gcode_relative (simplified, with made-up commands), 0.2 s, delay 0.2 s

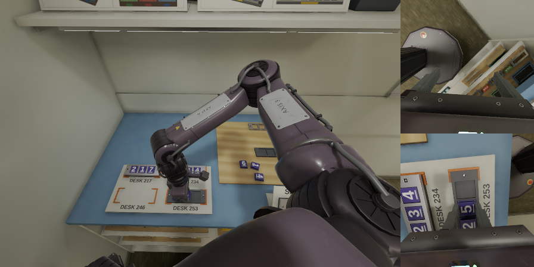R 363 -149 35, -9 -9 -99, -81 58 2, 32. L 240 121 30, 7 10 -99, 99 7 7, 110. Base. Head -34 46. Camera 119 -46 643, 57 -39 -72, -57 -82 0

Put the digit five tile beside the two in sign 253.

T1 G91 G1 X0.3 Y0.0 Z0.0 A0.0 B0.2 C0.0 S46.9
